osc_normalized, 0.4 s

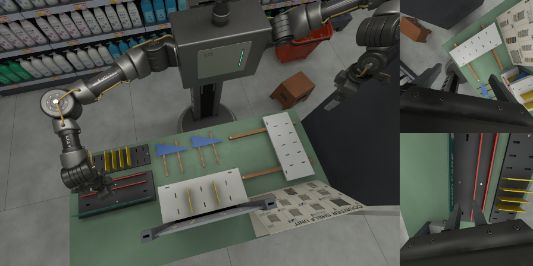R 483 -609 161, 7 -5 -100, -95 -30 -5, 26. L 381 379 428, 0 0 -100, 71 -70 0, 110. Base. Camera 667 -220 1109, -35 8 -93, 23 97 -1

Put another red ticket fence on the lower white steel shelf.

[-0.121, -0.320, -0.421, 0.079, 0.076, -0.374, 0.53, 0.000, 0.000, 0.000, 0.000, 0.000, 0.000, -1.00, 0.000, 0.000, 0.000]
